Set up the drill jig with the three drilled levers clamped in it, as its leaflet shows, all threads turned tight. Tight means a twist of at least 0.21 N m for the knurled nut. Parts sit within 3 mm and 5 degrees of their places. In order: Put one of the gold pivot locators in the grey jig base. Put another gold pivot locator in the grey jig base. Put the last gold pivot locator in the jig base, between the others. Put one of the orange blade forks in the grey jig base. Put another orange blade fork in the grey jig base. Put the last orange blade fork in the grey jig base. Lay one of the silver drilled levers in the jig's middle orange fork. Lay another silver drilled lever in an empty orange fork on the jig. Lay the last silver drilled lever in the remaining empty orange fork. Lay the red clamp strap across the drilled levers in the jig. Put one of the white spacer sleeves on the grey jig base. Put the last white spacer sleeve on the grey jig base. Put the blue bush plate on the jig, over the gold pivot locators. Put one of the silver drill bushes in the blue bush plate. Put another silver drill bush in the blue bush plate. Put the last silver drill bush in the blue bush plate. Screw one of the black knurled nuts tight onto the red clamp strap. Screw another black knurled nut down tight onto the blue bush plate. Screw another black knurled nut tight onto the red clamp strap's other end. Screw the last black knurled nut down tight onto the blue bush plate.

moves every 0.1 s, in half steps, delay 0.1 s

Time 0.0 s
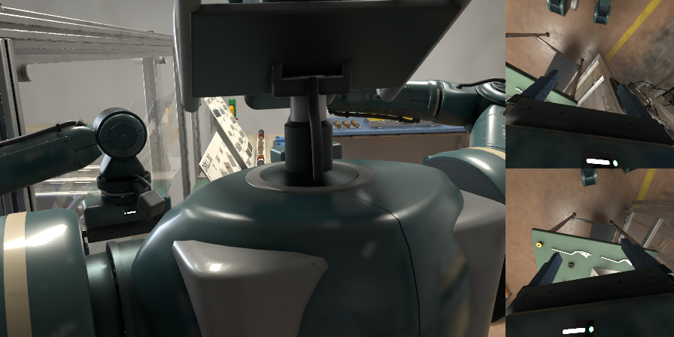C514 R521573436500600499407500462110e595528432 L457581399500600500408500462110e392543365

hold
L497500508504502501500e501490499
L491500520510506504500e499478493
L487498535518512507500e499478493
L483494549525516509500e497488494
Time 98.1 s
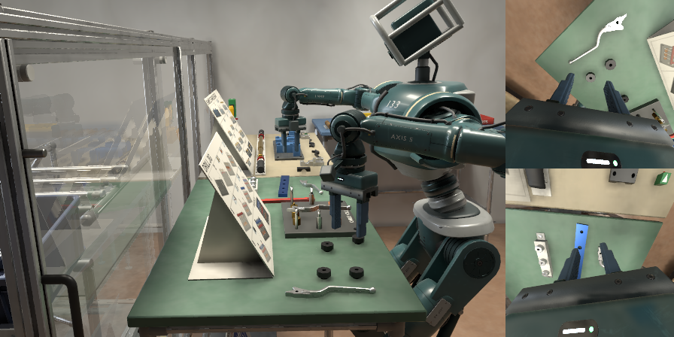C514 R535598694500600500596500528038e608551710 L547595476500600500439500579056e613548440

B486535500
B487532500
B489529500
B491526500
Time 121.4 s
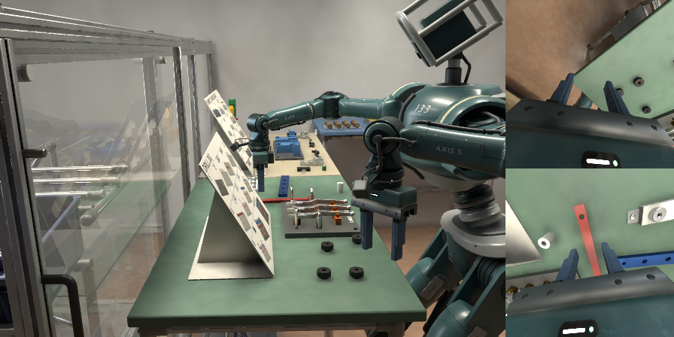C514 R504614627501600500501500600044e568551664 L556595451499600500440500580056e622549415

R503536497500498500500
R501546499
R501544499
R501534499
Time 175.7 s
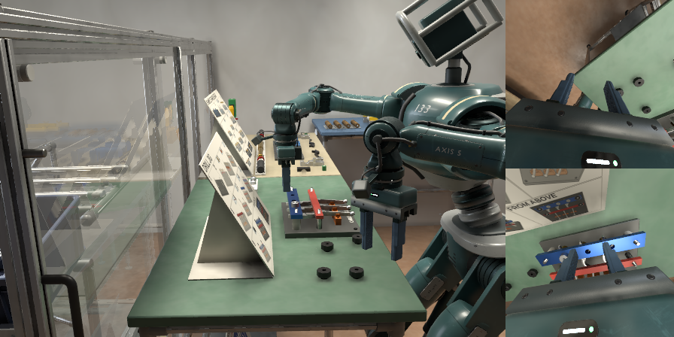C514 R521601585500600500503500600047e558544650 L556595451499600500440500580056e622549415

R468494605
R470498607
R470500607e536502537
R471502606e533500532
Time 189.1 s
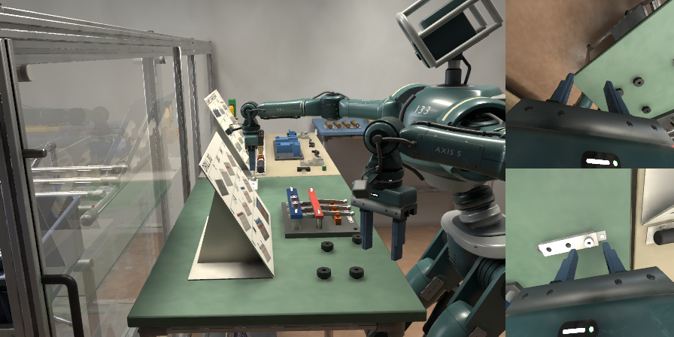C514 R497609684501600500503500600047e569552664 L556595451499600500440500580056e622550415

hold
R501508499
R501518499
R501534499
R500542497
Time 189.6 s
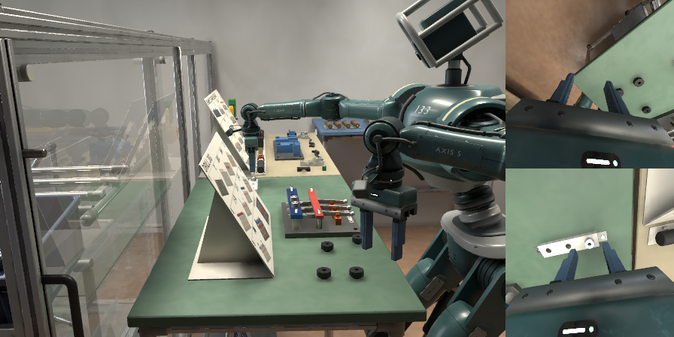C514 R497611684501600500503500600047e569553664 L556595451499600500440500580056e622550415

R500538497
R500528500
R500518500
R500510500
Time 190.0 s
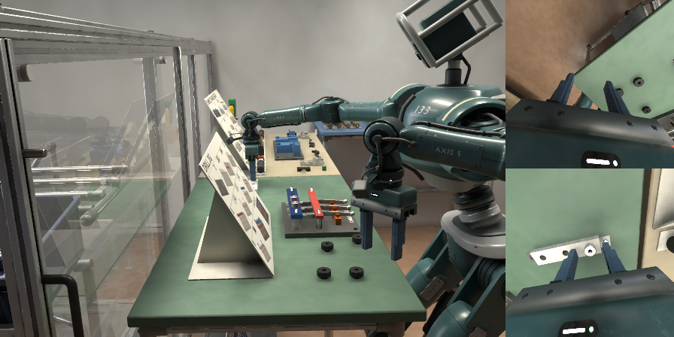C514 R497619683501600500503500600047e569556664 L556595451499600500440500580056e622550415

hold
hold
R500500500500500500460
R500500500500500500460
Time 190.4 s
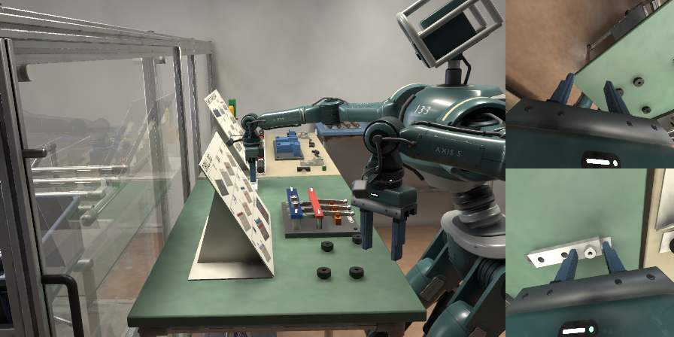C514 R497620683501600500503500600047e569557664 L556595451499600500440500580056e622550415

R500500500500500500460
R500500500500500500466
hold
hold
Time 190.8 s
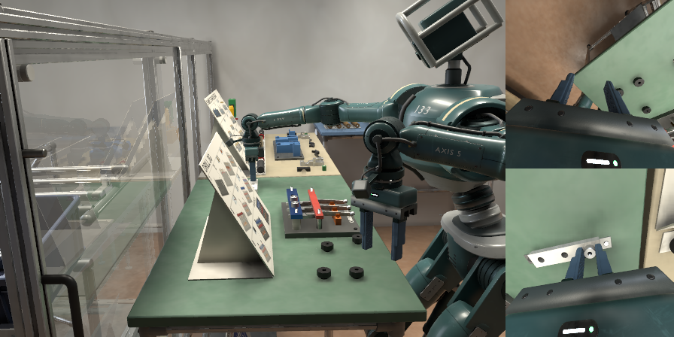C514 R497620683501600500503500600021e569557664 L556595451499600500440500580056e622550415

R500498500
R500490500
R500476500
R503460492
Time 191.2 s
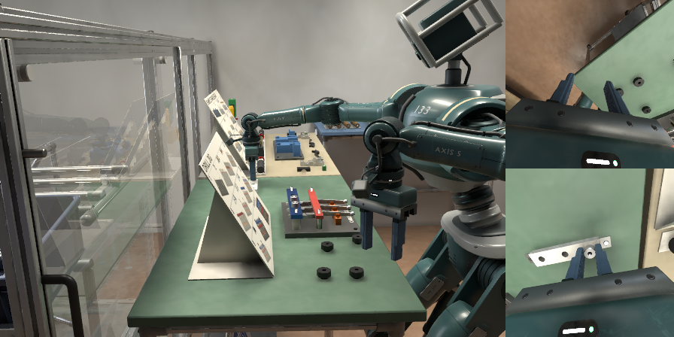C514 R497619683501600500503500600021e569556664 L556595451499600500440500580056e622550415

R507448479e517468517
R515444455
R524446433500500500500
R530454413
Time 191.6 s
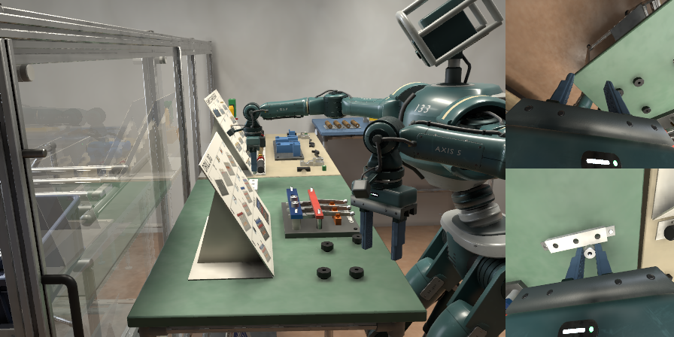C514 R500609677501600500503500600021e573551667 L556595451499600500440500580056e622549415

R533460402
R535468395
R536474393
R536480393500500500500
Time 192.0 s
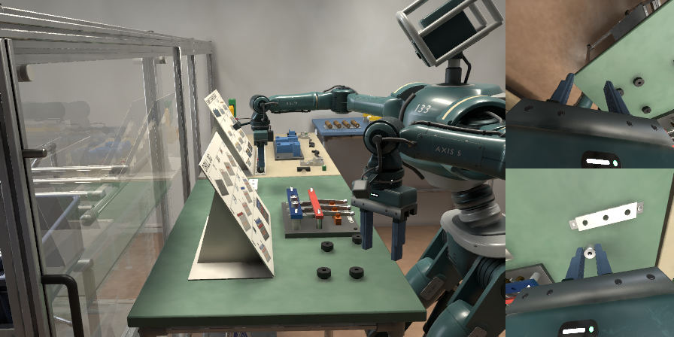C514 R506601656500600500503500600021e579547672 L556595451500600500440500580056e622549415

R536482393
R536484390e489486491
R536488390
R536492390
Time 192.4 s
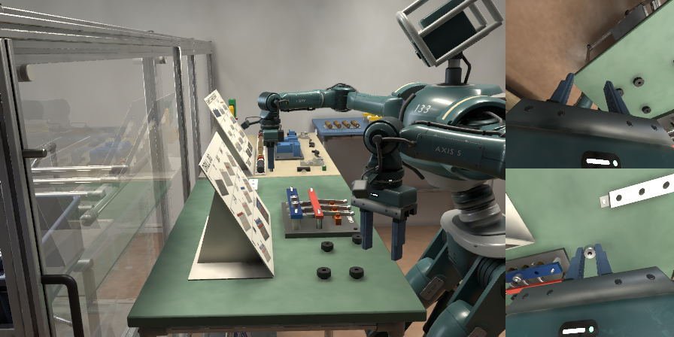C514 R514597634500600501503499600021e579546672 L556595451499600500440500580056e622549415

R536496390
R536500393
R535502397
R531506409
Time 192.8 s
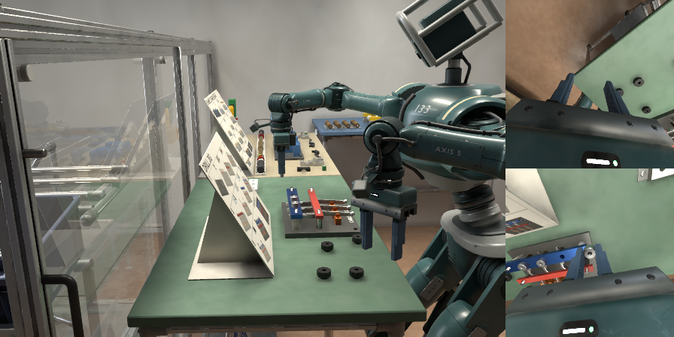C514 R521597611500600501503499600021e573544667 L556595451499600500440500580056e622550415

R526510423
R520516440e474496473
R515522455
R509524475
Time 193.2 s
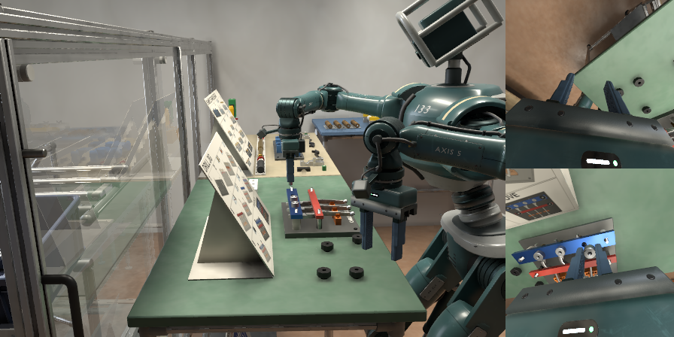C514 R526600596500600501503499600021e565544660 L556595451499600500440500580056e622550415

R503522492
R500516500
R500510500
hold
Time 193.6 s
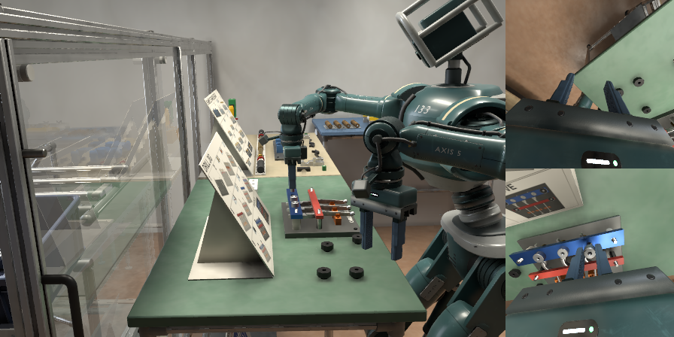C514 R527603594500600501503499600021e564545658 L556595451499600500440500580056e622550415

R500502500
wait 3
R500502500
R499506499
R499508499
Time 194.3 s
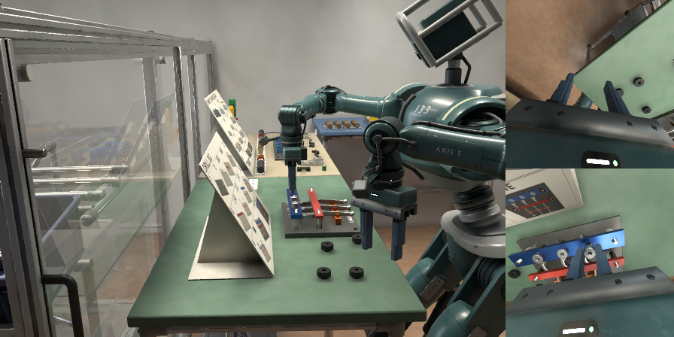C514 R527604594500600501503499600021e564546658 L556595451499600500440500580056e622550415

R500510500
R500510500
R500512500
R500512500
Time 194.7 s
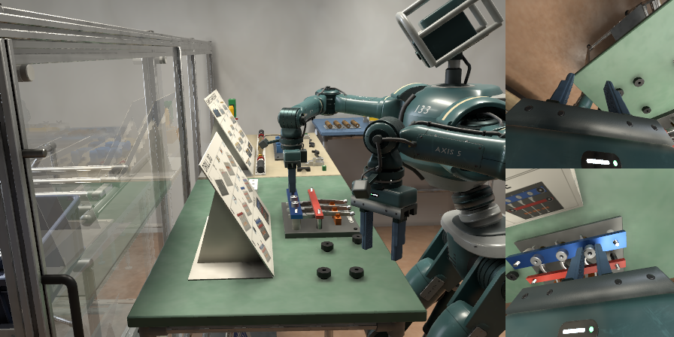C514 R527606594500600501503499600021e564547658 L556595451499600500440500580056e622550415

R500512500
R500508500
R500506500
R500504500
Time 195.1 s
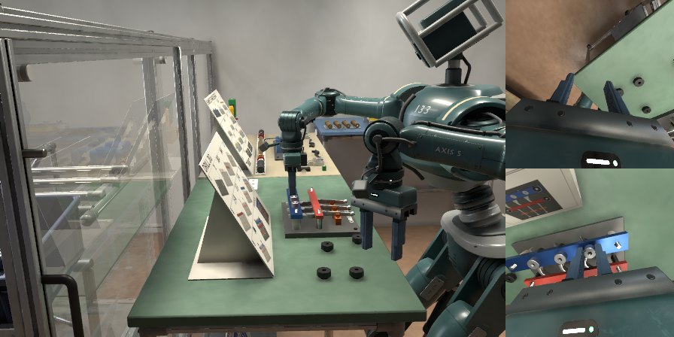C514 R527608594500600501503499600021e563548658 L556595451499600500440500580056e622550415

hold
hold
R500502500500500500536 L500500508500484500497
L497500520500468500497
L495502538500452500500
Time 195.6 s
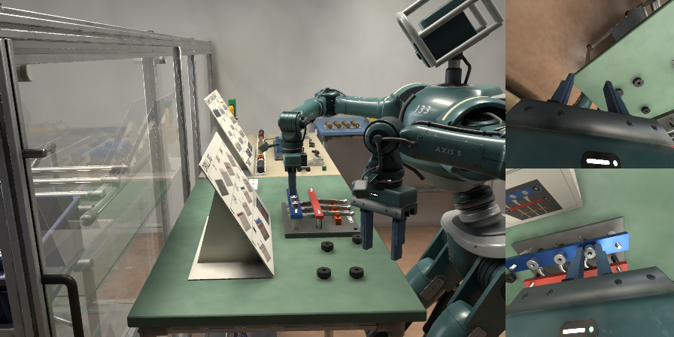C514 R527609594500600501503499600021e563548658 L556595452499600500437500578053e622550415

L496504554500440500500
R500496500 L494508572500434500500
R500494500 L494514586500432500500
R500486500500506500500 L493522593501432499500
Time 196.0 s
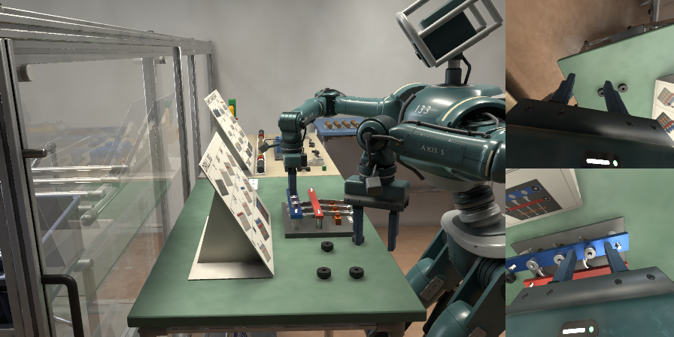C514 R527609594500600501503499600056e563548658 L555596462499600500412500547053e613551415

R500478503500512500500 L493530593501432499500
R508466514500516500500 L493538579500432500500e420514521
R518458533500516500500 L495544561500432500500
R531458556500516500500 L498542541501432501500
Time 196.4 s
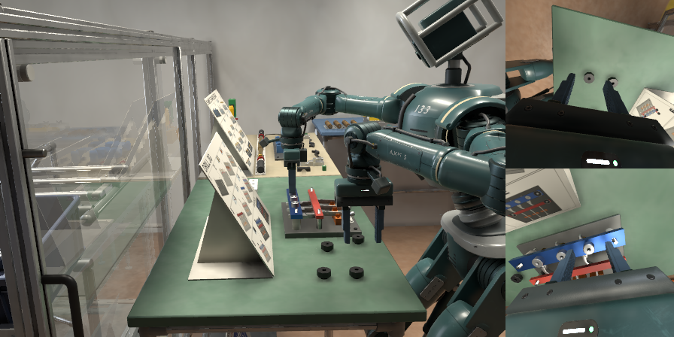C514 R527604595500600501510499599057e565546659 L554602481500600500400500500053e596555419

R542466576500516500500 L500542525501434501500
R551476590500516500500 L498534513500452500500
R556482599500516500500 L500526506500472500500
R557488600501516499500 L500516500500488500500
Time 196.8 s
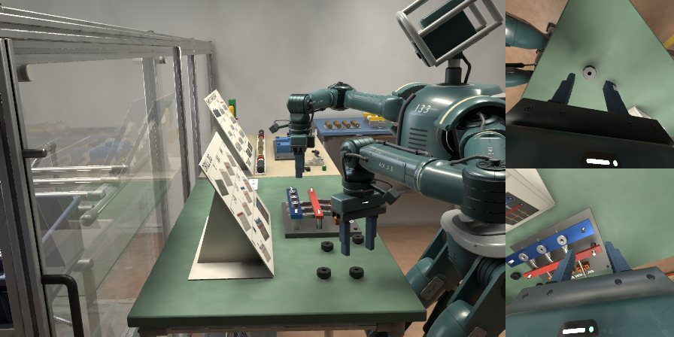C514 R536597609500600500522500598057e578544671 L553610487500600500410500457053e590558421

R557492600501516499500 L500508500
R559496602501516499500
R557498603500516500500
R557498603500516500500
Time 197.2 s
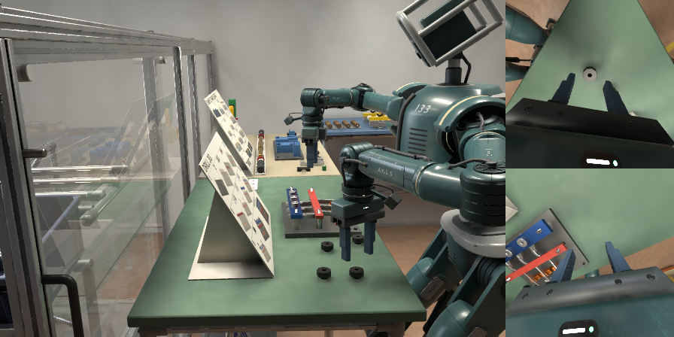C514 R548595630500600500533500594057e602548682 L553613488500600500412500452053e590559421

R553498596501514499500
R541500569501512499500
R523500539501508499500
R508500517501504499500
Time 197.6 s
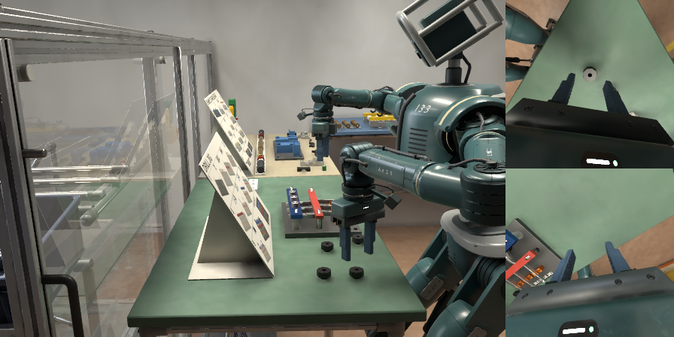C514 R559595649500600499543501590057e624552685 L553612488500600500412500452053e590559421

hold
hold
hold
hold
hold
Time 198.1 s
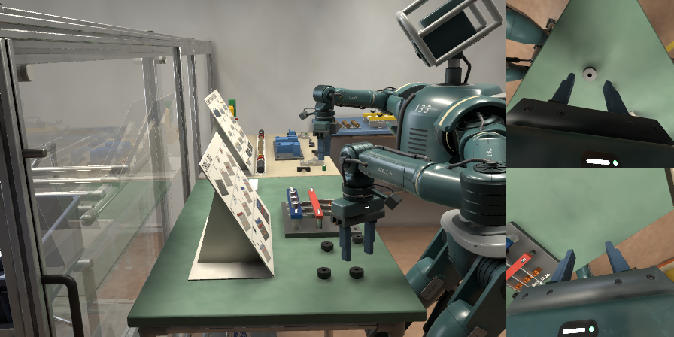C514 R560595651501600500544500590057e626552685 L553612488500600500412500452053e590558421

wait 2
L499510501
L499520501
L499534501
L501542501
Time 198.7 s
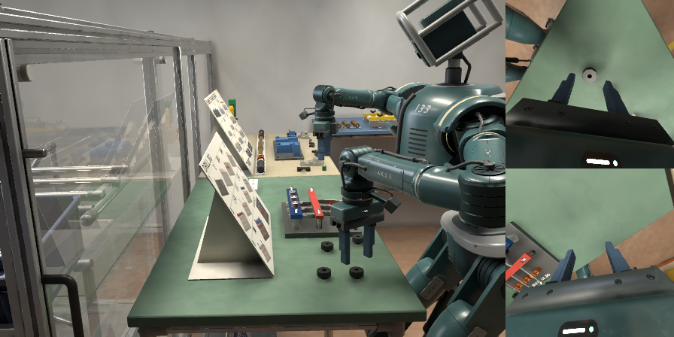C514 R560595651501600500544500590057e626552685 L553615488500600500412500452053e589559421

L501540501
L500530500
L499518499
L500510500
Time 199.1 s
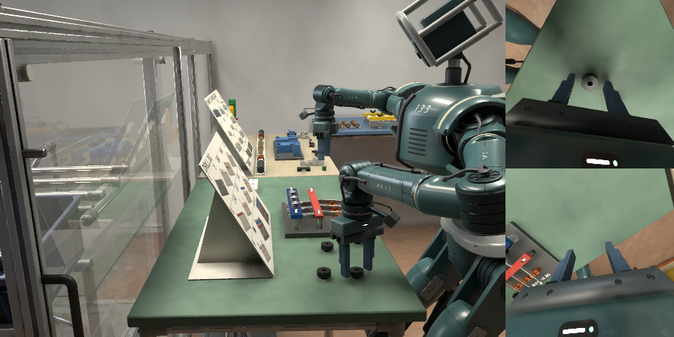C514 R560595651501600500544500590057e626552685 L553623488500600500412500452053e589562422

hold
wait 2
L500500500500500500460
L500500500500500500460
L500500500500500500460
